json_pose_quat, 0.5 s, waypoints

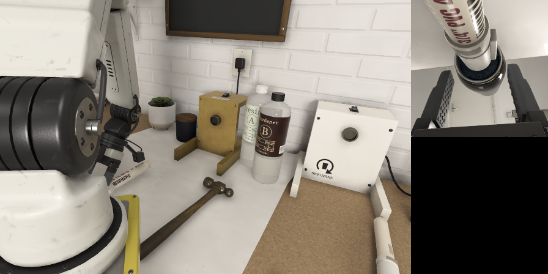R 388 34 71, -43 43 -80, -71 -70 0, 56. Camera -122 -98 405, 89 -23 -40, -24 -97 4
{"arm": {"position": [0.388, 0.034, 0.071], "rotation": [0.122, -0.874, 0.365, 0.295], "gripper": 0.056}}

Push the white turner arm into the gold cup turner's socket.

{"arm": {"position": [0.387, 0.033, 0.033], "rotation": [0.122, -0.875, 0.365, 0.293]}}
